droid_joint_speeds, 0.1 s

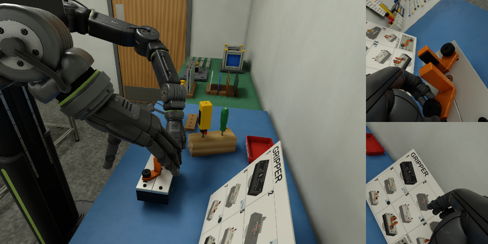R joints 66 70 -53 99 77 -69 10, 554 -361 348, 0 0 -100, 97 26 0, 81, tips 13 -10 103, 18 89 104, 3 90 105, -11 90 102, -24 88 86. L joints 76 15 -107 72 99 -32 -25, 536 -53 111, 0 1 -100, -26 97 0, 20, tips 12 -25 104, 20 -58 105, 5 -58 105, -8 -34 53, -18 -33 48. Torso joints 879. Base. Camera 653 -596 570, -13 85 -51, 99 16 3

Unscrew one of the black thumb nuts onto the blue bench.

[0.01, -0.02, 0.00, -0.02, 0.00, -0.02, -0.01, 0.00, 0.000, 0.000, 0.000, 0.000, 0.000, 0.000, 0.000, 0.000, 0.000, 0.000, 0.000, 0.000, 0.000, 0.000, 0.000, 0.30, -0.09, -0.46, 0.43, -2.14, 0.03, 3.36, 0.93, 0.000, 0.000, 0.000, 0.000, 0.000, 0.000, 0.000, 0.000, 0.000, 0.000, 0.000, 0.000, 0.004, 0.000, -0.012, -0.005, 0.000, 0.000, 0.00]
